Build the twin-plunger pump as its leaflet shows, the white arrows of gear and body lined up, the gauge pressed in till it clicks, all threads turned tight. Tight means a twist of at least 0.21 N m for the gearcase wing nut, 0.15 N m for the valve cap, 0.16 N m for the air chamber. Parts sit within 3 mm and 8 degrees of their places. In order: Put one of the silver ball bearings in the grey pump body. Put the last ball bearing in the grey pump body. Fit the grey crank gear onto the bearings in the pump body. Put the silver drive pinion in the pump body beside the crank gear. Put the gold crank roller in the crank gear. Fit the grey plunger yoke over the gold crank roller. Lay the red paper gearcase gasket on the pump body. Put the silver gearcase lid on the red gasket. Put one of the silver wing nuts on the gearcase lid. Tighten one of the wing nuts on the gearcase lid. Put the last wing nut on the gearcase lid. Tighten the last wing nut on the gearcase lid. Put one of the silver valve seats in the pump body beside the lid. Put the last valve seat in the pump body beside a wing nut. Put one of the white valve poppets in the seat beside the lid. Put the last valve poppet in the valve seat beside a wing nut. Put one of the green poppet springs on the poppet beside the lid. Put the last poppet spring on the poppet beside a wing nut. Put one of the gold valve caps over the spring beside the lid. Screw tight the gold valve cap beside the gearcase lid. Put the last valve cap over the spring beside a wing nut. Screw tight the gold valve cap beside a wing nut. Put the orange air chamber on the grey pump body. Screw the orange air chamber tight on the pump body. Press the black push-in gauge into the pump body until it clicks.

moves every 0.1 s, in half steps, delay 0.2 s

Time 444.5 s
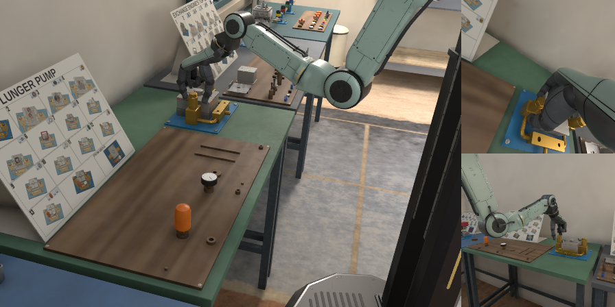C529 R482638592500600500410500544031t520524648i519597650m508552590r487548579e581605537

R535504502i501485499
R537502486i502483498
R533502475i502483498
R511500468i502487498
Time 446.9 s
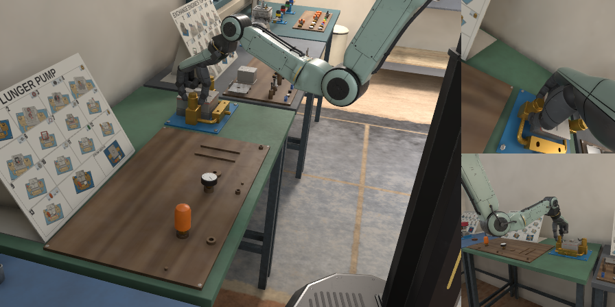C529 R478641594500600500410500544021t520528648i520583650m508552589r487548579e578604539

Rt500503500i500495500
Rt499503500i499500500
Rt499504500
Rt500504500
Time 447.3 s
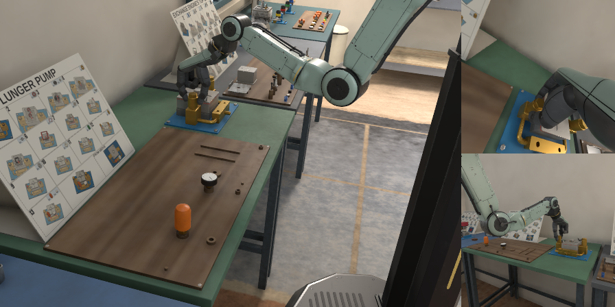C529 R478641594500600500410500544015t520532648i521580650m508552589r487548579e578604539

Rt500499500i500498500
Rt501509498i502487497m500500498r500500499
Rt502520494i504476493m500500496r500500497
Rt503529490i505470489r500500496
Rm500500496
Rt503529490i505471489m500500496r500500497
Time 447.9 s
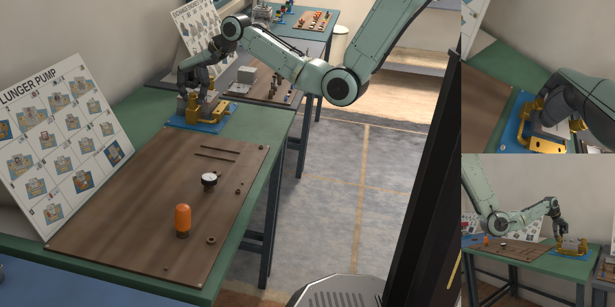C529 R478641594500600500410500544012t519534648i521578650m508552587r487548577e578604539

Rm500500496r500500497
Rm500500496r500500497
R500500500500504500500m500500496r500501497
R500500500500526500500r500501497
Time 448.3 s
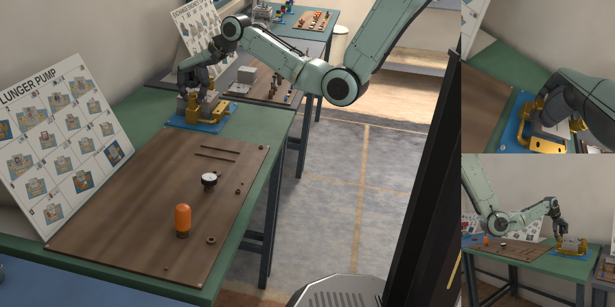C529 R478641594500600500410500544011t519535648i521577650m508553582r487548573e578604539

R500500500500552500500m500500497r500501497
R500500500500562500500
R500500500500564500500m500501498r500501498
R500500500499564498500
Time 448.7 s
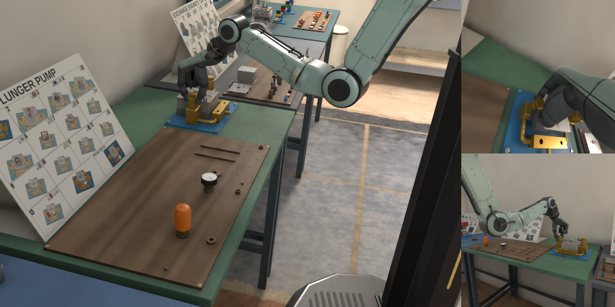C529 R478641594500600500425500566011t519535648i521578650m508553578r487549570e577604536

R502498499501564497500
R502500499502564499500t508528490m500501499r500502499
R503500501500558500500
R504498500499536498500t512528491
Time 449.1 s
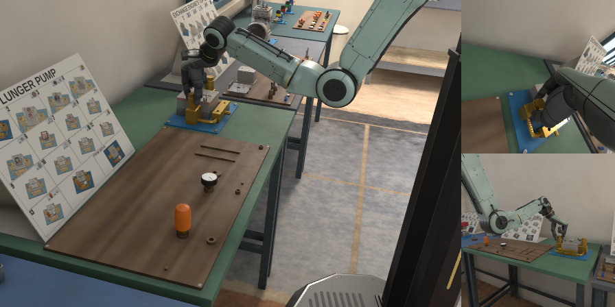C529 R478641594499600500464500593011t514535648i522577650m508554577r487550568e570602535

R504498500499514498500
R504498500499504498500t513529490
hold
hold
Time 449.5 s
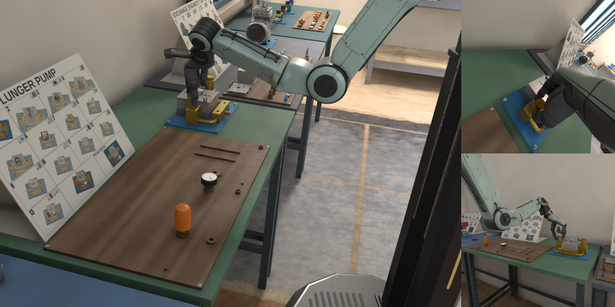C529 R478641594499600500485499599011t514535648i523577650m508554576r487552567e566600535

Rt514530490
hold
hold
R502498499500500500500
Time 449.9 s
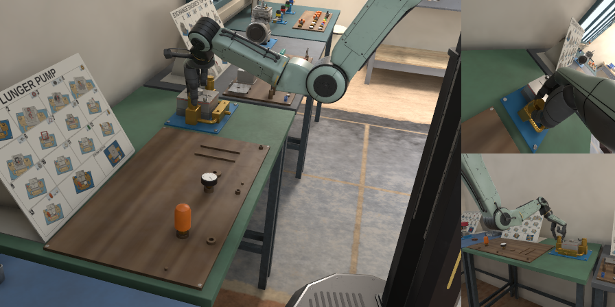C529 R478641594500600501485499599012t515535648i523577650m508554576r487552567e566600535

hold
hold
hold
Rt506518495i501483495
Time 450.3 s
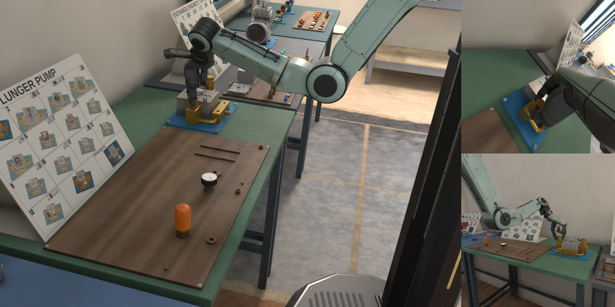C529 R478641594500600501485499599014t518534648i522579650m508554576r487552567e566600535

Rt501503499i500497499
Rt500499500i500501500
hold
Rt500499500i500500499
Ri500500499
Rt500496500i499503500
R500500500t500492500i498507500m500499505r500498505
Rt501491500i497510500m500499507r500499506
Rt501495500i498506500m500500507r500499506
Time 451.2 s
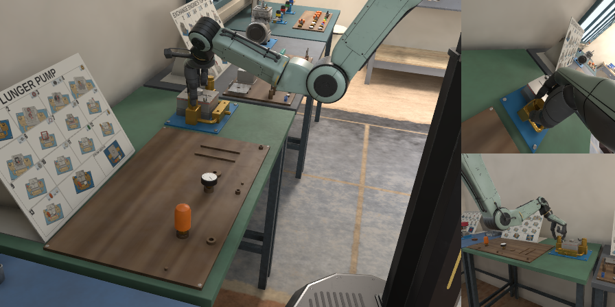C529 R478641594500600501485499599018t518531648i522581650m508554576r487552567e566600535

Ri499501500m500500507r500499506
Rm500499506r500498505
R500494500r500498505
R500480500m500500502
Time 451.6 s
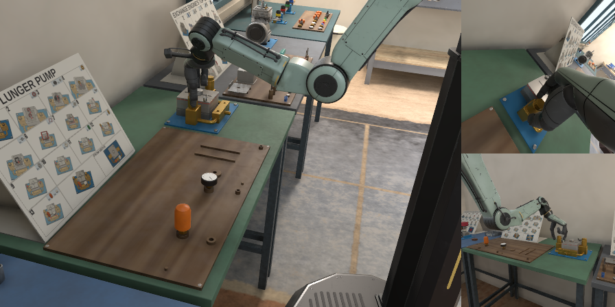C529 R478641594500600501485499599027t519524648i520588650m508553585r487550576e566600535

R499464498m500500502
R499450492
R500446477500498500500
R501450446500496500500
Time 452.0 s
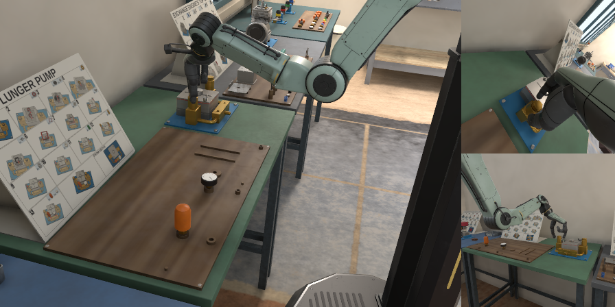C529 R478637594499600501485499599027t519525648i520588650m508552588r487548579e565600535

R503464418499492498500
R504482398499486498500
R505496389499484498500
R504502385499482498500
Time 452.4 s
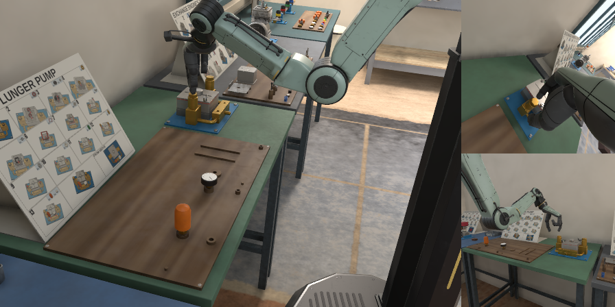C529 R478626580499600501481499598026t519525648i520588650m508552589r487548579e567601530

R503506383499480498500
R505508383497478499500
R505506383498476501500
R506506385497476499500
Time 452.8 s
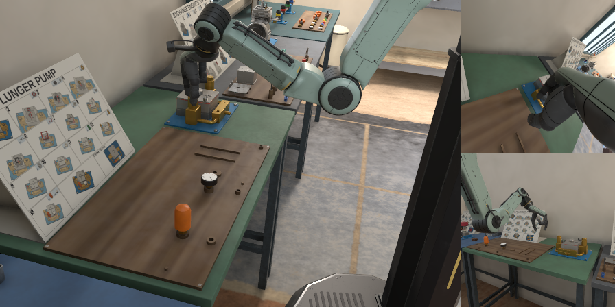C529 R479626555500600501467499594026t519525648i520588650m508552589r487548579e573604522

R504506385497476499500
R504508385497474499500
R503508383497474499500
R505506383497476499500
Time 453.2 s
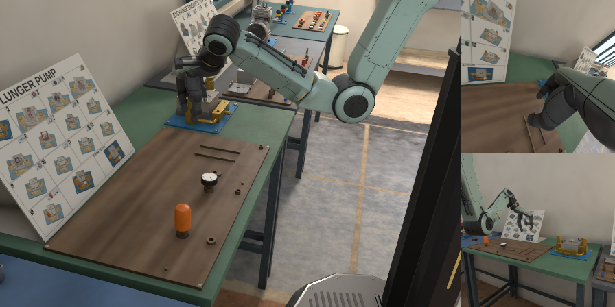C529 R480627530499600501451499587026t519525648i520588650m508552589r487548579e577606515

R505506383499476498500
R503506383500476500500
R503506383498476501500
R504506385497478499500
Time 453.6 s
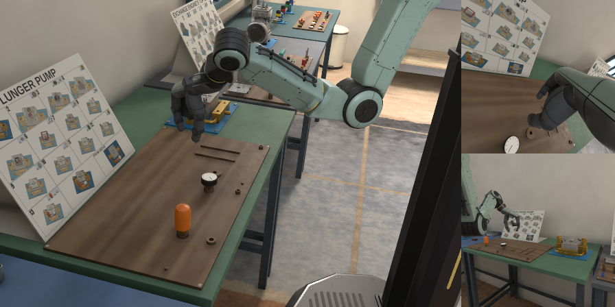C529 R481629504500600501435499576026t519525648i520588650m508552589r487548579e578605509

R504506385497480499500
R506508385497482499500
R505508389497484499500
R503510401498488501500
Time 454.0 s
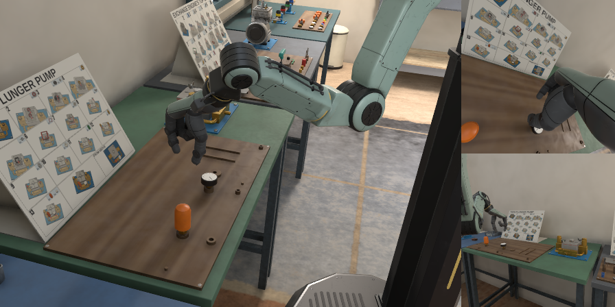C529 R482630482500600501425499567026t519525648i520588650m508552589r487548579e577604504

R502512416498492501500
R502518433
R501522452
R501524474
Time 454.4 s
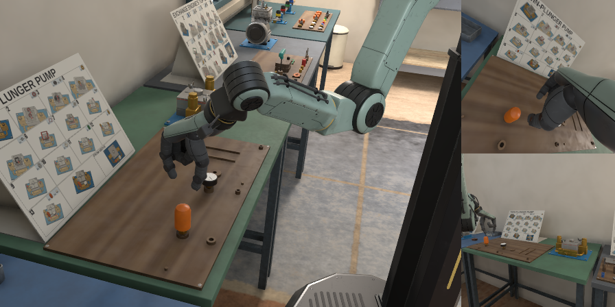C529 R483632460500600501420499559026t519525648i520588650m508552589r487548579e574601495

R501522491
hold
hold
R500500500
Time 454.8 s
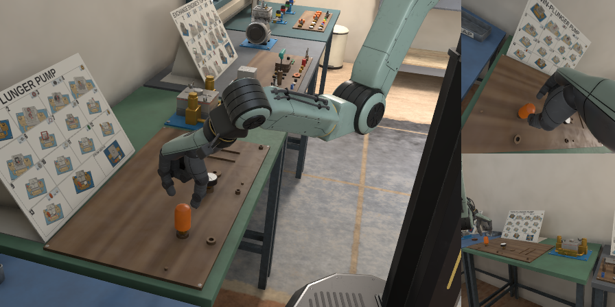C529 R483637453500600501419500559026t519525648i520588650m508552589r487548579e574600492

hold
R500506500t500499500i500501500
R501516502
R501526502
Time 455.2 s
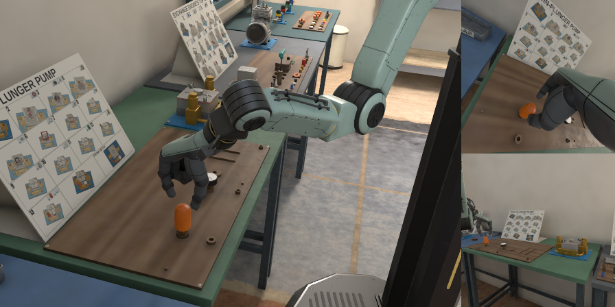C529 R483638453500600500419500559026t519525648i520588650m508552589r487548579e574600493

R500532500
R500532500
R500524500
R500516500
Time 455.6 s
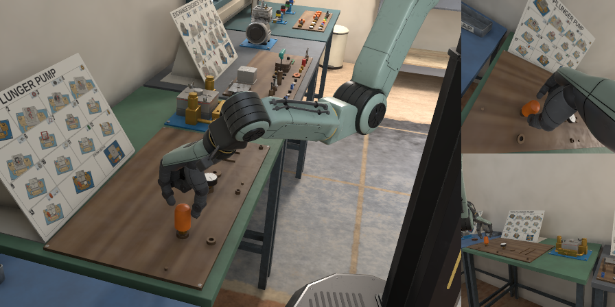C529 R483643454500600500419500559028t519524648i520589650m508552589r487548579e575601493

hold
R500502500
hold
hold
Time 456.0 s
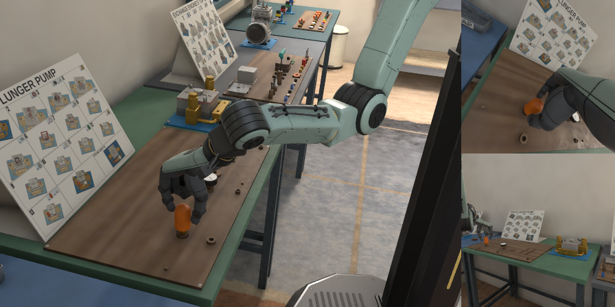C529 R483646454500600500419500559028t519524648i520589650m508552589r487548579e575601494

Rt500503500i500497500
Rt500505500i500495500
Ri500495500
Rt500504500i500495500
Rt500503500i500495500
Rt500503500i500495500
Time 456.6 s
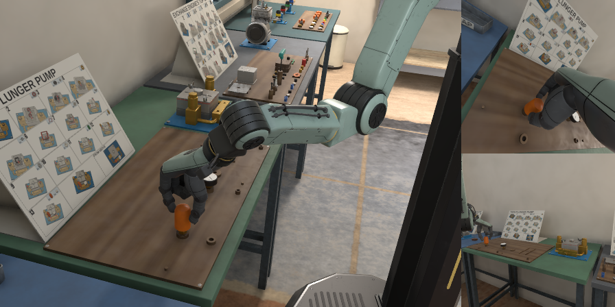C529 R483646454500600500419500559020t519529648i520584650m508552589r487548579e575601494

Rt500503500i501495500
Rt500500501i500497500
Rt500505499i501494498m500500499r500500499
Rt501513497i502487497m500500496r500500497
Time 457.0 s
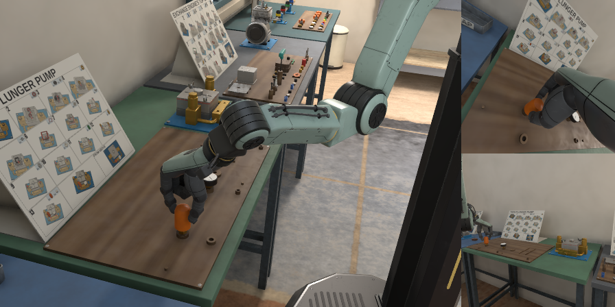C529 R483646454500600500419500559017t520530649i520580650m508552589r487548579e575601494

Rt502520494i503482494r500500496
Rm500500496
Rt502519495i503481495m500500496r500500497
Rm500500496r500500497
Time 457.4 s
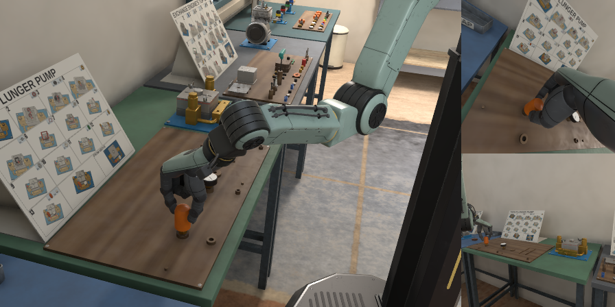C529 R483647454500600500419500559014t520532648i521578650m508552585r487548576e575601494

R500496500m500500496r500500497
R500488500i502481494m500500496r500501497
R500478500m500500496r500501497
R500470500
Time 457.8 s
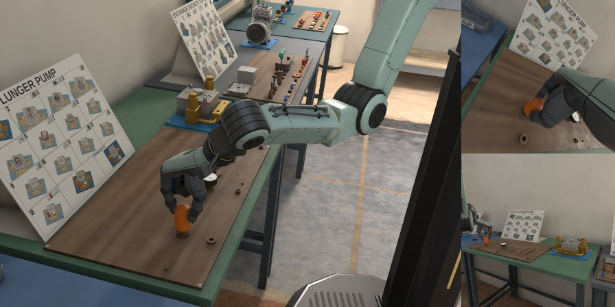C529 R483646454500600500419500559014t520532648i521578650m508553580r487549572e575601494

R500472500m500501497r500501497
R500482500
hold
Rr499502499
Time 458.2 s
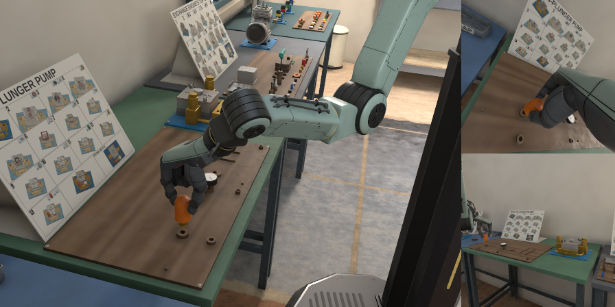C529 R483640453500600500419500559015t520532648i520578650m508553577r487550569e575601493

hold
R501494502
R501482508
R502474523
R504474544
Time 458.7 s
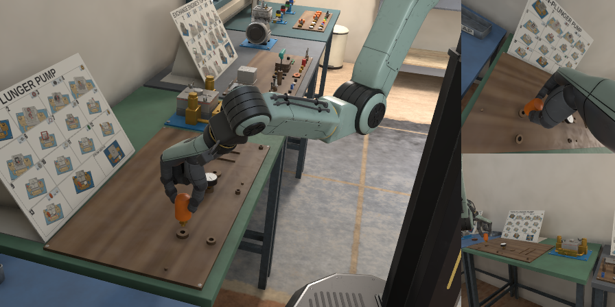C529 R483639454500600500419500559015t520532648i520578650m508554576r486552568e574601493

R507478564
R509484582
R509486597500502500500
R510490607500504500500
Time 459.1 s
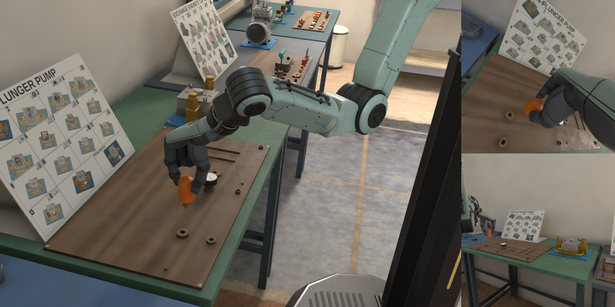C529 R484634465500600500419500559015t520532648i520578650m508554576r486552568e577603498

R511492614502504499500
R511492615502504499500
R511490615501506502500
R511492615501506502500
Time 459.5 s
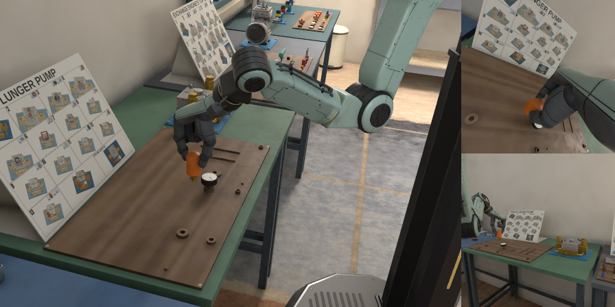C529 R487632492500600500421500561015t520532648i520578650m508554576r486552568e585607510

R512492617502506499500
R512490617502506499500
R511490615503506501500
R513492615503506501500
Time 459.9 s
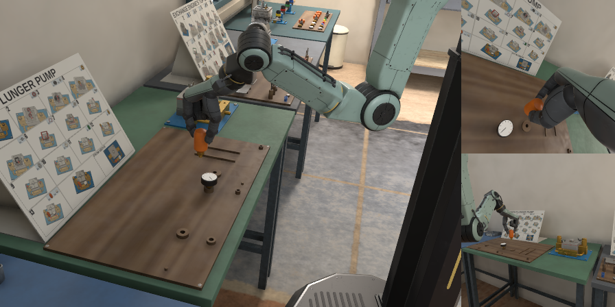C529 R489630518500600499423501564015t520532648i520578650m508554576r486552568e592609517

R513492615503506501500
R511492614503506501500
R511490614502506499500
R511490615502506499500
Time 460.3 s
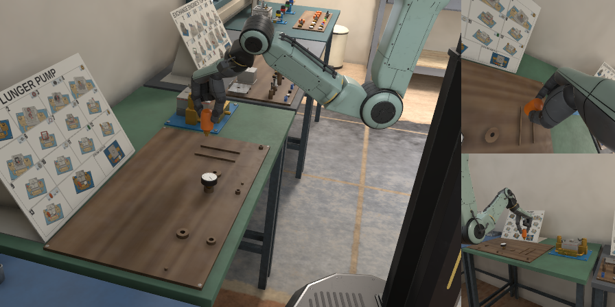C529 R492628543499600499426500567015t520532648i520578650m508554576r486552568e595609521

R511492615503506501500
R511492615
R510490616503504501500
R510492616502506499500
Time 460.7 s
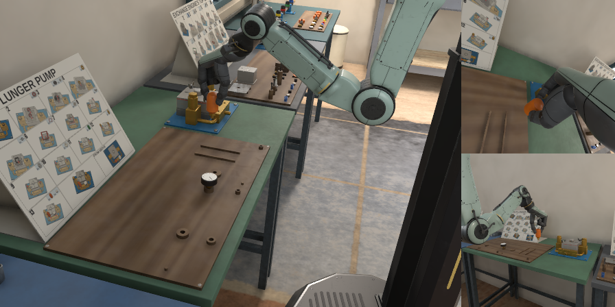C529 R495626569499600499428500570015t520532648i520578650m508554576r486552568e592609526

R509500610
R509510597503502501500
R509522580
R505536554501502502500
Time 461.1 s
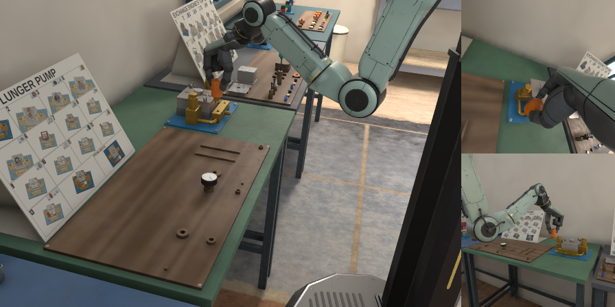C529 R497626590499600499430500572015t520532648i520578650m508554576r486552568e588608531

R502540529
R500538511
R499526503
R499512498502500499500
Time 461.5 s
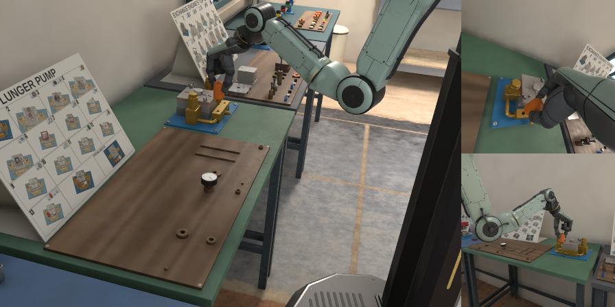C529 R498634601499600499431500572015t520532648i520578650m508554576r486552568e587607535

hold
hold
hold
R500500500
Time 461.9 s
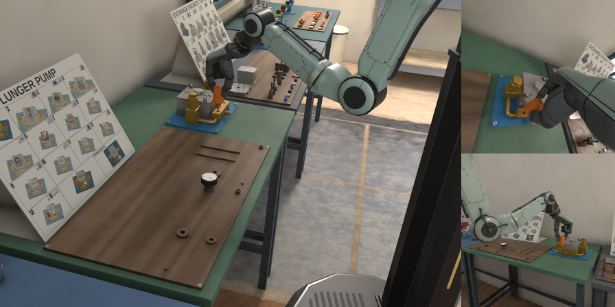C529 R498636601499600500431499572015t520532648i520578650m508554576r486552568e588607534

R500504500
R502506499
R502506499
R500506500
R500506500
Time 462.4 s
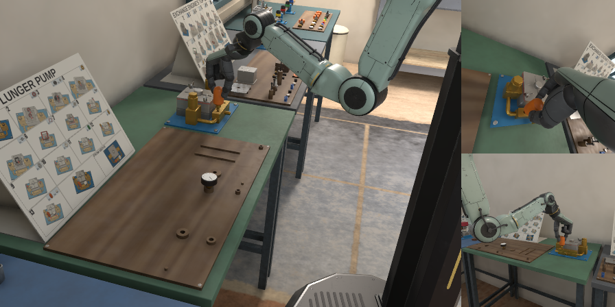C529 R498637601499600500431499572015t520532648i520578650m508554576r486552568e589607534

R500506500
R500506500
hold
hold
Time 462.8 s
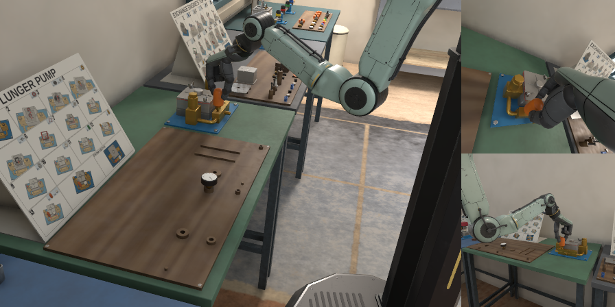C529 R498639601499600500431499572015t520532648i520578650m508554576r486552568e589608534

hold
R499500498t501512497i502489497
Rt500502500i500498500
Rt500499500i500501500
R500500500
Rt500499500
Ri500501500
Rt500496500i499504500
Rt500492500i499509500m500499505r500498505
